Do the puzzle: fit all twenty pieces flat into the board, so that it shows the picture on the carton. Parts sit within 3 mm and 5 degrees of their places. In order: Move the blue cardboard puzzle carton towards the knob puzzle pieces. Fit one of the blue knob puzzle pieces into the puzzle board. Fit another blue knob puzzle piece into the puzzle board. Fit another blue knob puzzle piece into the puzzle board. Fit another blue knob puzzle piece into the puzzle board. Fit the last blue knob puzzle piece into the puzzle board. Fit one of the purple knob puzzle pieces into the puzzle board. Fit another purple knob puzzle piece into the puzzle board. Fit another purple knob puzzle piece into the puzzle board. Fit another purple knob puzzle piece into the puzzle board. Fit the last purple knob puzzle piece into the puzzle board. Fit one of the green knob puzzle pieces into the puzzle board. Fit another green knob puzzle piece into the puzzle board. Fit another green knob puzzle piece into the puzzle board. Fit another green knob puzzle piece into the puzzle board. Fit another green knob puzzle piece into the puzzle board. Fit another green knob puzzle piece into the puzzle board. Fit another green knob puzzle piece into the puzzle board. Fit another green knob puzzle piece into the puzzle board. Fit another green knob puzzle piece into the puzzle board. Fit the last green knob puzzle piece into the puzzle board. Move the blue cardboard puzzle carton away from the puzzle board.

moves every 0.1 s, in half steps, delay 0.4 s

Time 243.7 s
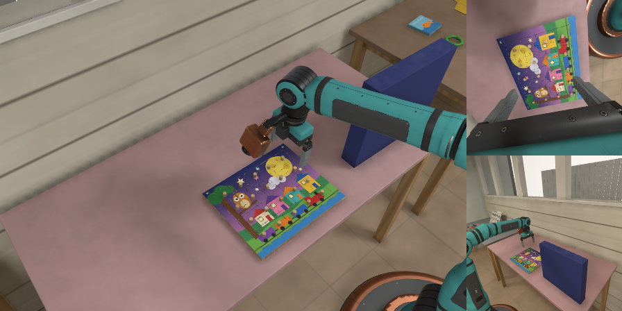C550 R541728446500600500560500420110

hold
R504496501
R506496502
hold
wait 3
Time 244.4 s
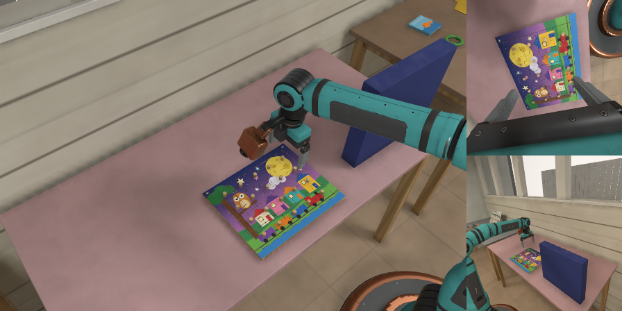C550 R540729446500600500560500420110

hold
hold
hold
hold
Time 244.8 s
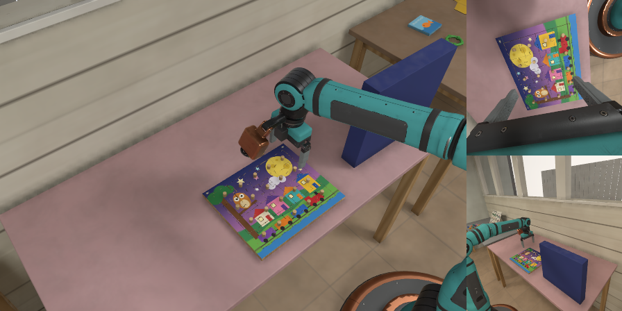C550 R541729446500600500560500420110

hold
hold
hold
hold
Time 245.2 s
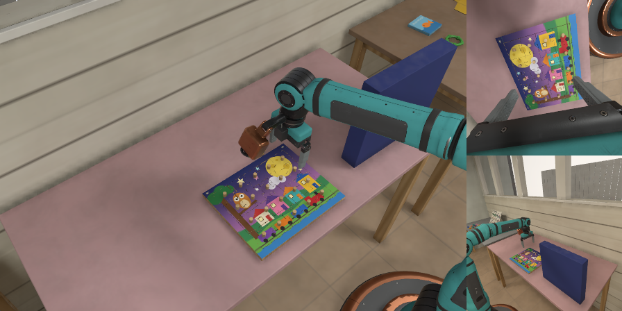C550 R541729446500600500560500420110

hold
hold
hold
hold
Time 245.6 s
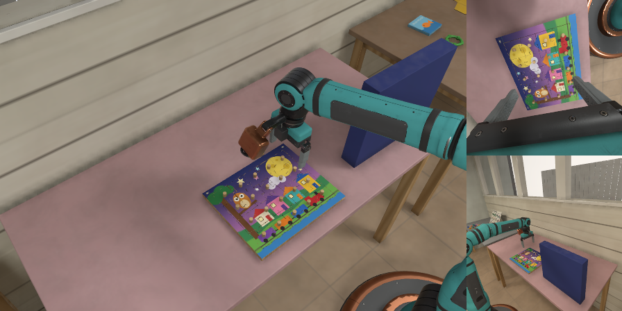C550 R541729446500600500560500420110

done
